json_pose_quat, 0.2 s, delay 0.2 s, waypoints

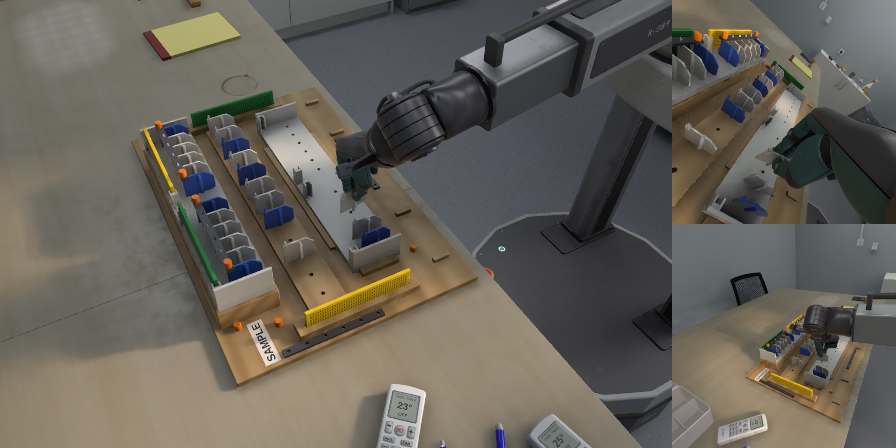R 664 -59 119, 1 -2 -100, -1 -100 2, 2, tips 15 39 122, 23 54 121, 7 57 122, -8 29 66, -17 31 58. Base. Camera 1000 549 774, -31 -62 -73, -89 46 -1
{"arm": {"position": [0.664, -0.059, 0.119], "rotation": [0.012, 1.000, -0.006, 0.005], "gripper": 0.002, "thumb": [0.015, 0.039, 0.122], "index": [0.023, 0.054, 0.121], "middle": [0.007, 0.057, 0.122], "ring": [-0.008, 0.029, 0.066], "little": [-0.017, 0.031, 0.058]}, "base": [0.000, 0.000, 0.000]}

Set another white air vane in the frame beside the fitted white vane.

{"arm": {"position": [0.651, -0.066, 0.084], "rotation": [0.014, 1.000, -0.007, 0.002], "gripper": 0.000, "thumb": [0.016, 0.045, 0.119], "index": [0.022, 0.050, 0.120], "middle": [0.006, 0.053, 0.120], "ring": [-0.008, 0.029, 0.064], "little": [-0.016, 0.031, 0.058]}}
